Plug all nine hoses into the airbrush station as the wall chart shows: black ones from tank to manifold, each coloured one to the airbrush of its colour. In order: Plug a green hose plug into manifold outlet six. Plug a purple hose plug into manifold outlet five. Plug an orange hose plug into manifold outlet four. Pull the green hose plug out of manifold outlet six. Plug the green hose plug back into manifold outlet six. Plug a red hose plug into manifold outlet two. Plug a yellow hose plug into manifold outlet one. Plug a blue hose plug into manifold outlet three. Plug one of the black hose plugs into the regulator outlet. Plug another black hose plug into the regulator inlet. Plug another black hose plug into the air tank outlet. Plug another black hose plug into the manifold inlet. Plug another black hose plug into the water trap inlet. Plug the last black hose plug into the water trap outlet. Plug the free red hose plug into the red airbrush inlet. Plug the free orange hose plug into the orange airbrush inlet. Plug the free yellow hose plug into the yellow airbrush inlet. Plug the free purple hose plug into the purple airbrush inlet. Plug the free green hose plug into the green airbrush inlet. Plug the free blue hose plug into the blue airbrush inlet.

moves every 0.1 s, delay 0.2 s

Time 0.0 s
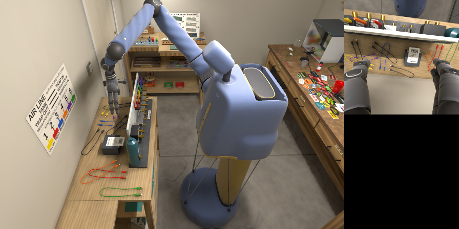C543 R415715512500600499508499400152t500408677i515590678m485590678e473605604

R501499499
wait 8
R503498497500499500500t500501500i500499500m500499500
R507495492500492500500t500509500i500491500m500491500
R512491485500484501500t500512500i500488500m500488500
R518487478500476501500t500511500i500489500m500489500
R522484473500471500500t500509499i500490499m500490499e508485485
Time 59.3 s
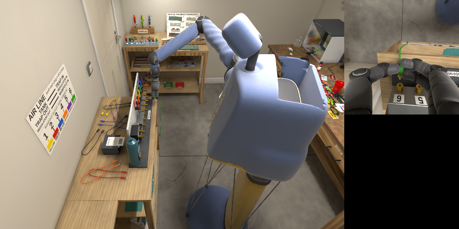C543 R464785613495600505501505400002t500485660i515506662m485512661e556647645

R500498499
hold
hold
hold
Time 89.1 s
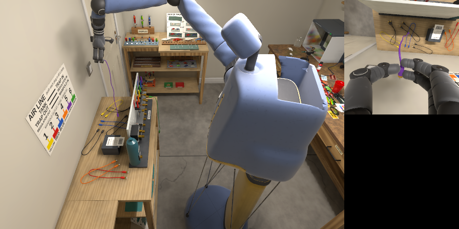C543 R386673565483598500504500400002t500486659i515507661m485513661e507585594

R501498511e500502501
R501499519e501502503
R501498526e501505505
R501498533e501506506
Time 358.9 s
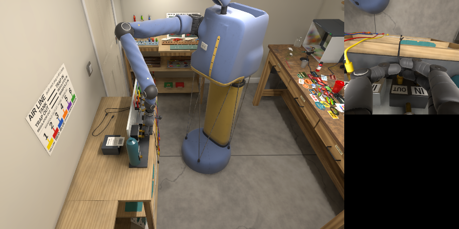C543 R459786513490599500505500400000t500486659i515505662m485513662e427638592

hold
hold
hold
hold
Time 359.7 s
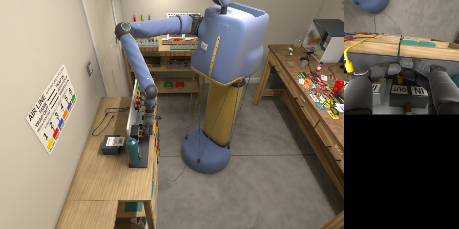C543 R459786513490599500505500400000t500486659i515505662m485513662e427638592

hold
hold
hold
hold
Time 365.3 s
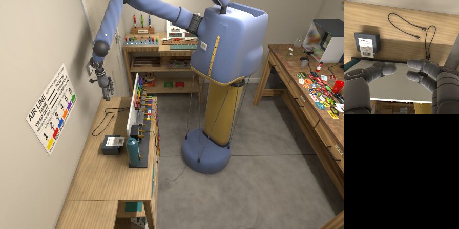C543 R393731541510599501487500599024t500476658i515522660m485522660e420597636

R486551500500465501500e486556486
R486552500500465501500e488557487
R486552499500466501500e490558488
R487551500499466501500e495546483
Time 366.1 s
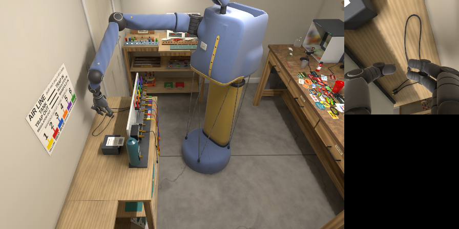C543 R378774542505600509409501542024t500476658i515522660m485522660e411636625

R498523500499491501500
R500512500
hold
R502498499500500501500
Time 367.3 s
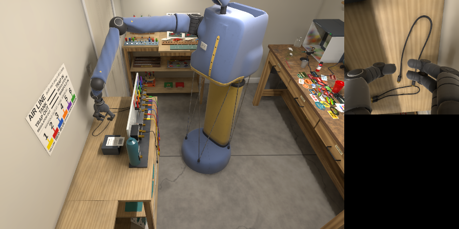C543 R376786544501600509402500518024t500476658i515522660m485522660e411639624

R513507543500506500500
R511511534500505500500e494513532
R507513519e495523520
R504513508e497521507
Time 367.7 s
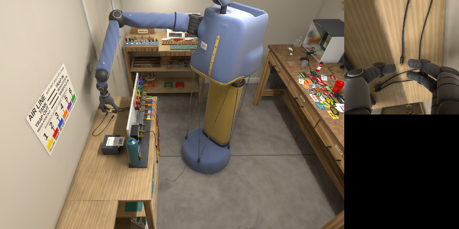C543 R381785565501600508404499527024t500476658i515522660m485522660e406636644

R502508502e499513498
Re500506496
hold
hold
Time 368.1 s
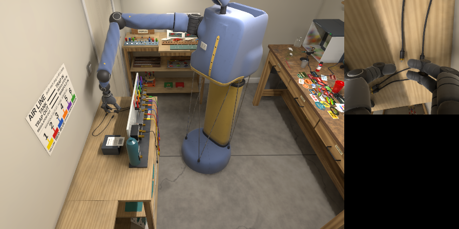C543 R382791570502600508404499529024t500476658i515522660m485522660e405642650

hold
hold
R499505495t500501500i500499500m500499500
R498512489500500499500t500505498i500496498m500496498
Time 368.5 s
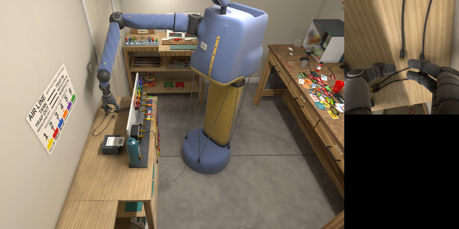C543 R382790571502600508404499529024t500476658i515522660m485522660e405642650

R497517487t500502499i500498499m500498499
R497517489t500505498i500495498m500495498
R498515492t500500501i500500501m500499500
R500514495t500499501i500501501m500501501
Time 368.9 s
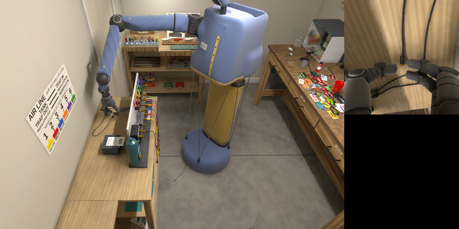C543 R381794568503600508404500529019t500479657i515520659m485520659e405646645

R501510498t500497502
R501508500t500498501
hold
hold
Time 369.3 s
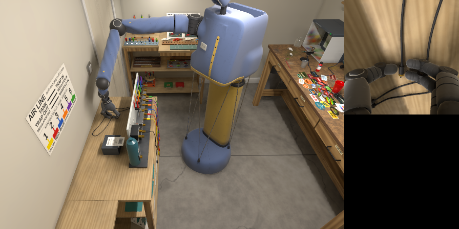C543 R380802565503600508404500529018t500479658i515520659m485520660e406651641

Ri500501502
Ri500502502
Rt500504500i500498502m500496500
Rt500505501i500497502
Rm500495500
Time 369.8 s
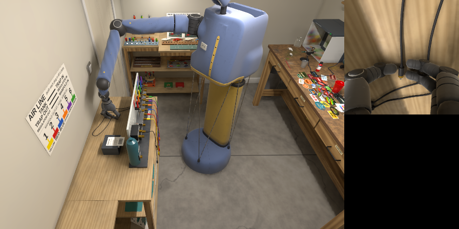C543 R380803565503600508404500529019t500478658i515519658m485520660e406651641

Rt500504500i500496501m500495500
Rt500503500i500496501m500495500
Rt500500499i500496501m500499500
Rt500498500i500496501m500501500
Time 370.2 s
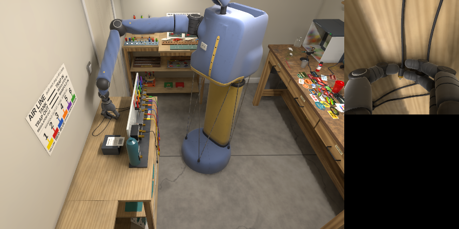C543 R380803565502600508404500529011t500483659i515516659m485516660e406651641

Ri500496501
Ri500496501
Ri500496501
Ri500496501
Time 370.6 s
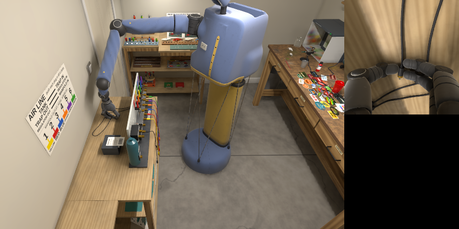C543 R380803565503600508404500529009t500482658i515512659m485515660e406651641

Ri500496501
Ri500496501
Rt500505498i500499499m500497498
Rt500512494i500494496m500491496
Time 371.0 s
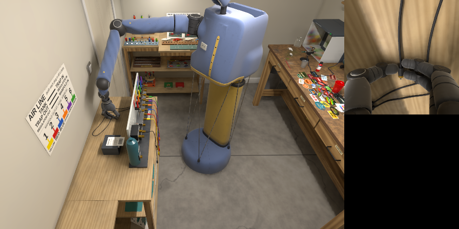C543 R380802565502600508404500529008t500481659i515509659m485516660e406651641

Rt500518490i500489493m500486493
Rt500518490i500487493m500485493
Rm500486493
Rt500516490i500486493
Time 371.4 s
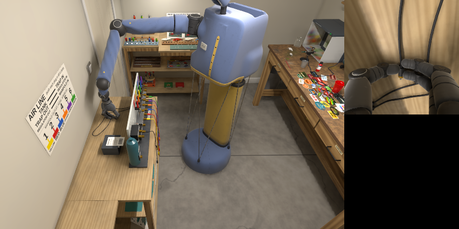C543 R380803565503600508404500529003t500485657i515509658m485514659e406651641

R502497500t500516490
R502494500m500485493
R502490500
R502487500t500514491i500488494m500488494
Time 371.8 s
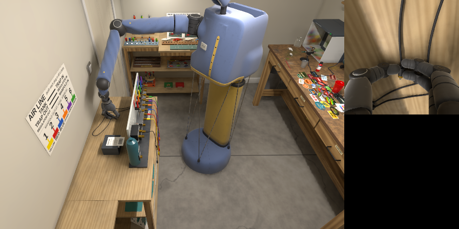C543 R380802564503600508404500529002t500486658i515508659m485513659e406651641

R501484500t500513493i500489495m500489495
R501483500
R501488500
hold
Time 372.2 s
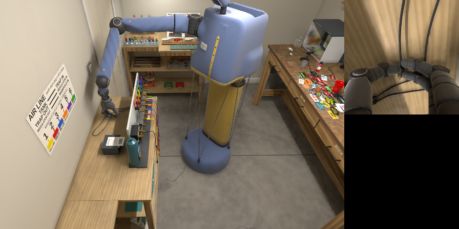C543 R380797565503600508404500529002t500485659i515508660m485513660e406648643

hold
R502499500501500500500
R502498500
hold
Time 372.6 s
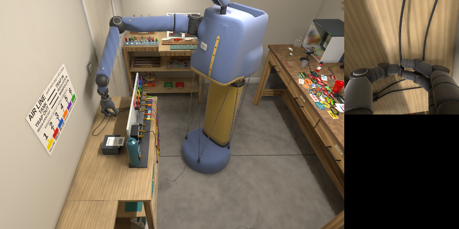C543 R380796565503600508404500529002t500486659i515508660m485513660e406647643

hold
hold
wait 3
R502484500
R502470499500502500500
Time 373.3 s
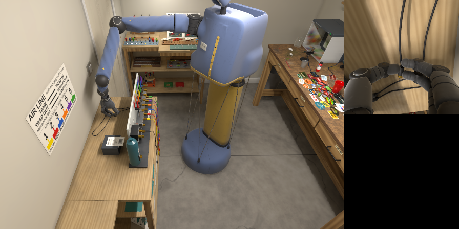C543 R380796565503600509404500529002t500486659i515508660m485513660e406647643

R504460498500512500500t500514491i500488493m500488493
R508457496500524500500t500514492m500489494
R510454493500536500500t500514491m500488493
R511451490500545500500t500516490i500486492m500486493
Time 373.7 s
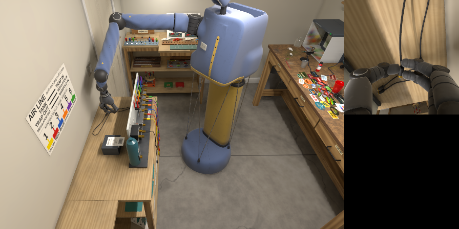C543 R381784564504600508408500540002t500486659i515508660m485513660e406641646

R511451488501549499500t500518489i500485491m500485492
R509450487501550499500t500518488i500484490m500484491e500493510
R507450485501549499500t500519488e501490507
R505449484501549500500e501491506
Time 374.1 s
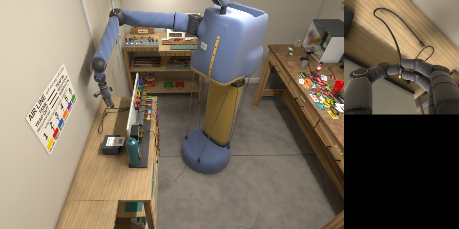C543 R385764560508600504451500587002t500486659i515508660m485513661e405637654

R503450484500550500500e501493504
R500450485500549500500e501492503
R496450486500549499500e501492501
R494450486500550499500e502489499
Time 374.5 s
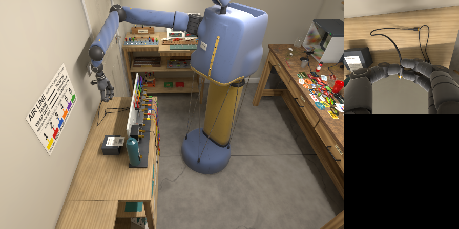C543 R387743554508600497521501598002t500486659i515508660m485513661e405632658

R493451488500549499500
R491449490499549499500
R489448494498549499500
R489450497497548499500e503486507
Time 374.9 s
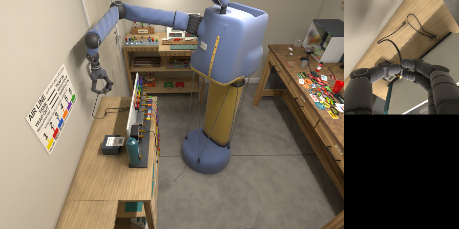C543 R383722548506599491580500559002t500486659i515508660m485513661e406627660

R490456499497543499500e506475506
R492463499498535500500e510464503
R495473499498525500500e510467501
R498481500499516501500e508475501
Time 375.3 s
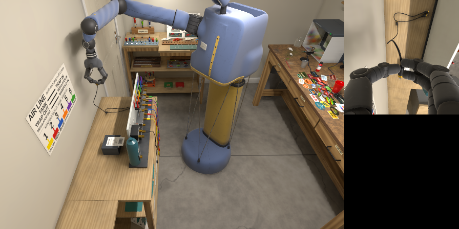C543 R378703547500599485600499498002t500486659i515508660m485513661e408620664

R499487501499512501500e506482501
R499488501499510501500e506483500
R498489502499509500500t500516489i500486492m500486492e507482499
R499488502499510500500t500514491i500488493m500488493e508481498
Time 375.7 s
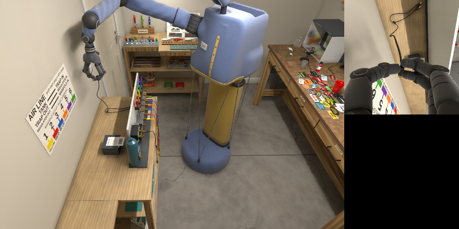C543 R376696547496599484596500474002t500486659i515508660m485513661e412607665

R500488501500510501500i500488493
R500487501500510501500t500515490i500488493m500487493
R499488501499510501500
R499488501499510500500t500514491i500488493m500488493e503492500
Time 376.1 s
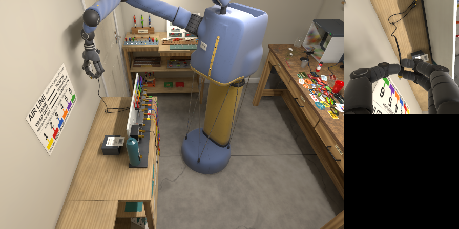C543 R375692548493598484592500460002t500486659i515507660m485513661e415599665

R500489502499510500500e506485497
R500486501500510501500t500516490i500487492m500486492e506487497
R499481503499516501500e504493498
R497474504499524502500t500517489i500486492m500485492
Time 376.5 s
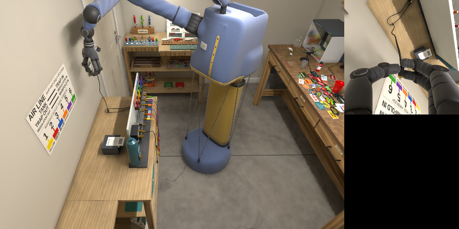C543 R374688548490598483585499447002t500486659i515507661m485513661e417595666

R496464507499534503500i500486491e511479495
R496455509499542503500t500519487i500484490m500483490e521462488
R498450510499546504500e528453481
R500450510500544504500e530455476
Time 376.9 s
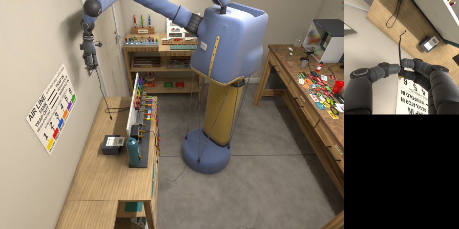C543 R372678550483598486564500423001t500486659i515507661m485513661e420589665

R501447507500532504500e532457477
R501443505500518505500e532461481
R501431503501507506500e532464486
R503421502501502507500e531467487
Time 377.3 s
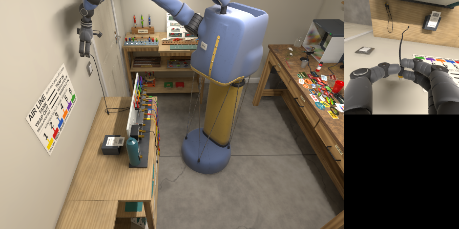C543 R371658554474596497510499400001t500486659i515506661m485513661e433569659

R504418500501500507500e531470486
R504422499501500507500e539466481
R503432498501500506500e538470480
R503442499501500505500t500518488i500486491m500484491e528479482
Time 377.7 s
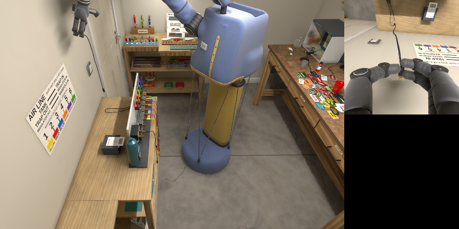C543 R370623556464593498504499400001t500486659i515506661m485513661e447554656

R502459500500500503500i500485491e516490487
R501472501500500503500t500519487i500485490m500482490
R501486501
hold
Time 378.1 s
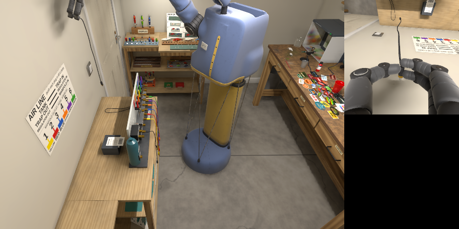C543 R371601555459591498503499400001t500487659i515506661m485513661e461543650

Rt500516490i500487492m500485492
Rt500514492i500489493m500487493
Rt500514491
hold
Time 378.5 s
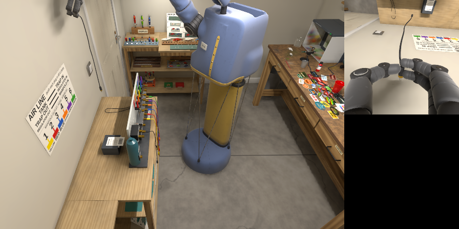C543 R370600555458591498504500400001t500486659i515506661m485513661e462542649

R503498500
R503498500
hold
hold
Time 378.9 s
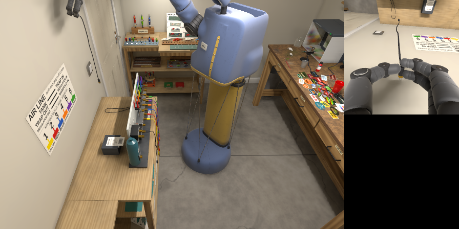C543 R371599555458591498504500400001t500486659i515506661m485513661e463542649

hold
hold
hold
hold
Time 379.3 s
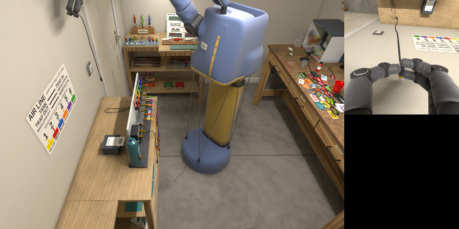C543 R371599555458591498504500400001t500486659i515506661m485513661e463542649

hold
hold
hold
hold
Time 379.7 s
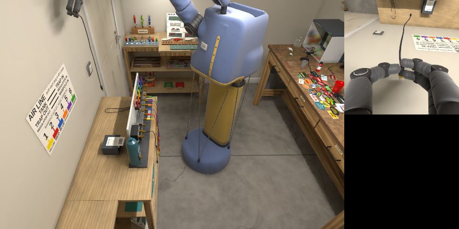C543 R371599555458591498504500400001t500486659i515506661m485513661e463542649

R508499497
R514500494t500515490i500488492m500486492
R522500490t500514491i500489493m500486493e511493493
R528500487e516489491
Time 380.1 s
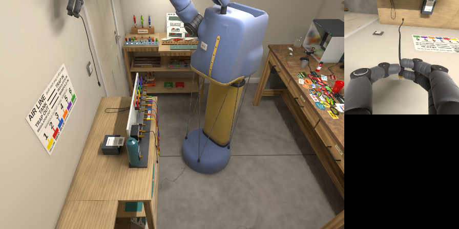C543 R372600555458591498504500400001t500486659i515506661m485513661e463542649

R535499484t500516490i500488492m500485492e513491492
R537501483500500499500e507496493
R540503481500500498500t500514491i500489493m500486493e506498491
R544504478500499497500t500516490i500487492m500485492e509496489
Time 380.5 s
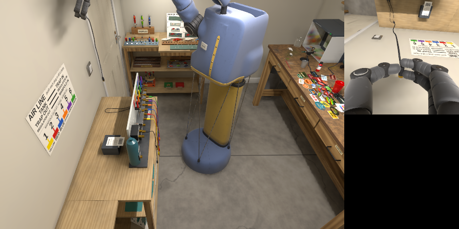C543 R384600549457590498504500400001t500486659i515506661m485513661e469538648

R552505474500499497500t500518488i500486491m500483491e521490485
R560504471500500497500t500519487i500485490m500482490e524489484
R568504467500500497500e520492482
R570504465500499497500e519494480
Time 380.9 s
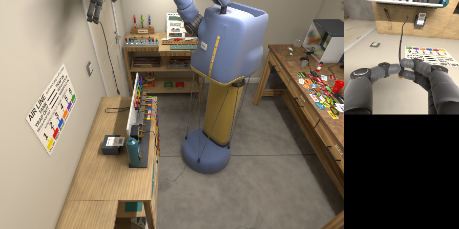C543 R400603542460592498504500400001t500486659i515506661m485513661e476535645

R570507465500499496500e527492478
R570509465500499495500e526494476
R571512465500499494500e517499476
R569519466500499494500e506504476
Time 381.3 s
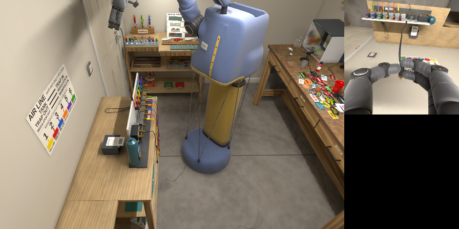C543 R429605529463593499505500400001t500486660i515506661m485513661e488530637

R562528469500500494500e498508477
R556535472500500494500e491511478
R548539476499499494500e484514480
R543543479499499494500e479516480
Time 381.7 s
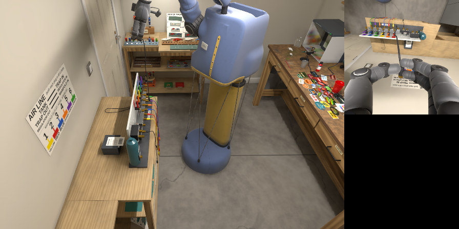C543 R461615514470595499505501400001t500486660i515506661m485513661e494530628

R539548482500499494500e475520478
R535553483500499495500e473523476
R530561485500499495500e469527475
R524567488500500495500e466531474
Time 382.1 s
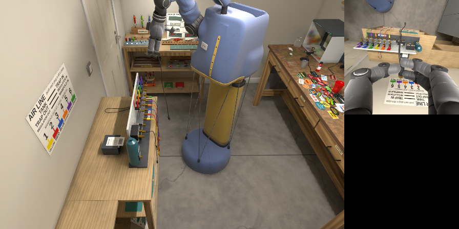C543 R478635506476597499507501400001t500486660i515506661m485513661e489536619

R516573493501500494500e464535474
R510575496502499494500e462540473
R505567498e461542475
R503557499501500497500e468538479
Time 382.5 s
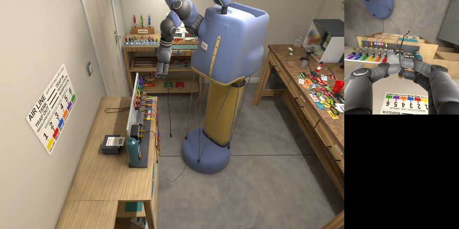C543 R486664502483599501507503400001t500486660i515506661m485513661e478547607

R503553500501500497500e476534481
R503561500502500498500t500518488i500486491m500483491e479537476
R502571500502500498500t500520487i500485490m500482490e479543471
R502579499503500498500e481548467
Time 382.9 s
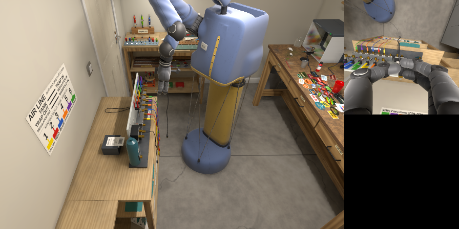C543 R487689502487599504508505400001t500486660i515506661m485513661e466562597

R501580499504500498500e485550466
R500580500504500499500e488553466
R499579500504500499500e490554467
R496576501503500500500e491553471
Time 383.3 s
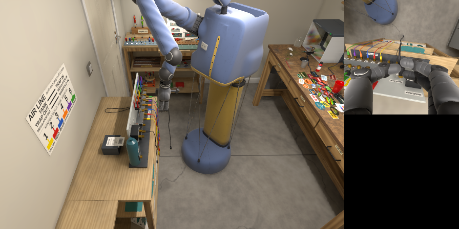C543 R487722502490599510507511401001t500487660i515506661m485513662e460581584

R492571501502500500500e492552475
R488562501501499500500e493546481
R485555501501499500500
R486548501501500501500e488549490
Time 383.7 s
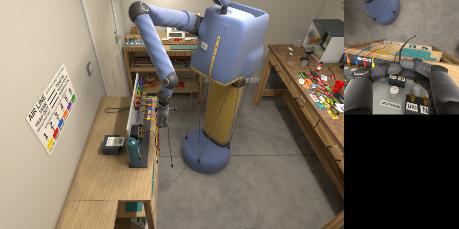C543 R484754502491598516507516402001t500487660i515506661m485513662e457602571

R487543501501500501500e487550493
R489537500501500501500e490543495
R490532500e488543499
R490526501e489537501
